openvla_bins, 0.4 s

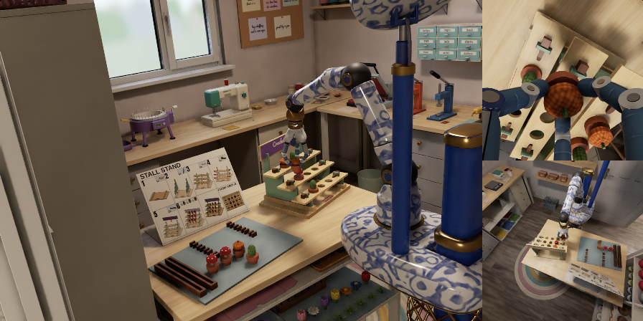R 226 5 1834, 6 93 37, -73 -21 65, 34, tips 0 -25 146, 22 13 146, -21 12 146. Base. Camera 1661, -10 -94 -33

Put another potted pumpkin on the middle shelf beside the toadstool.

171 114 197 129 122 130 35 128 128 128 128 128 128 128 128 128 128 128 128
